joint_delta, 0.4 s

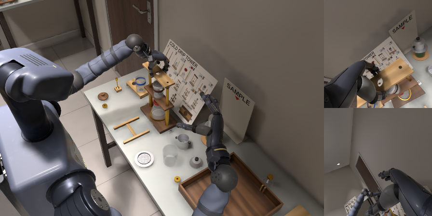R joints 28 31 -5 116 108 -51 28, 470 -98 570, -24 97 -5, 87 24 43, 96, tips 15 -12 123, 21 106 124, 4 106 125, -13 107 122, -28 104 102. L joints 40 43 -18 92 41 -83 16, 620 367 318, 0 0 -100, -100 -3 0, 50, tips 16 -14 125, 24 -79 125, 7 -79 125, -10 -43 56, -22 -42 51. Torso joints 830. Base. Camera 70 -591 1251, 35 59 -73, 86 -51 0

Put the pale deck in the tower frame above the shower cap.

L499500500495503506492485t503467492i499517497m499517496r500500500l500500500 B500500500
